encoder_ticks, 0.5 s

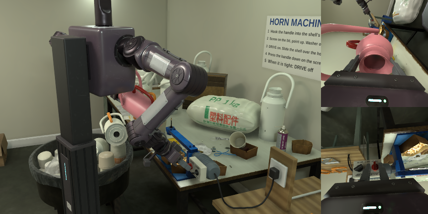R joints -43 82 -66 126 77 -25 59, 178 -380 129, 68 -22 -70, 32 95 0, 23. L joints 80 94 -122 105 -20 62 119, 330 274 250, 11 -96 -27, -3 26 -96, 83. Torso joints 791. Base. Camera -591 -1148 712, 61 74 -30, 77 -64 0
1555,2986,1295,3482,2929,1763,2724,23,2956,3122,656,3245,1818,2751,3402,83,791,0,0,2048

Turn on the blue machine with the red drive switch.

1569,2984,1306,3468,2900,1750,2741,0,2956,3120,653,3242,1826,2757,3406,73,791,0,0,2048
